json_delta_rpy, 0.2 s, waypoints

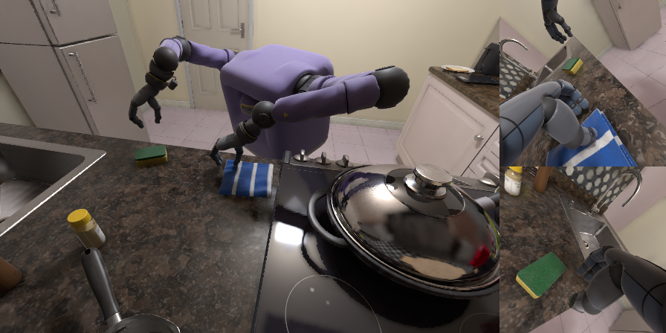R 641 19 88, -1 -1 -100, 99 -17 -1, 35, tips 17 15 106, 26 66 106, 7 66 106. L 492 262 6, 5 -4 -100, -75 66 -7, 36, tips 17 -15 105, 26 -66 106, 7 -66 106. Camera 783 766 430, -48 -63 -61, -80 60 1

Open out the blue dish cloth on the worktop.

{"right": {"position": {"x": -0.4, "y": 0.2, "z": 0.0}, "thumb": {"thumb_x": 0.1, "thumb_y": -1.2, "thumb_z": 0.0}, "index": {"index_x": 0.0, "index_y": 0.8, "index_z": 0.4}, "middle": {"middle_x": 0.0, "middle_y": 0.8, "middle_z": 0.4}}, "left": {"position": {"x": 0.1, "y": 0.9, "z": -9.2}, "rotation": {"roll": 0.1, "pitch": 0.5, "yaw": 0.6}, "thumb": {"thumb_x": 0.1, "thumb_y": 0.7, "thumb_z": 0.4}, "index": {"index_x": 0.0, "index_y": 0.0, "index_z": 0.4}, "middle": {"middle_x": 0.0, "middle_y": 0.0, "middle_z": 0.4}}}
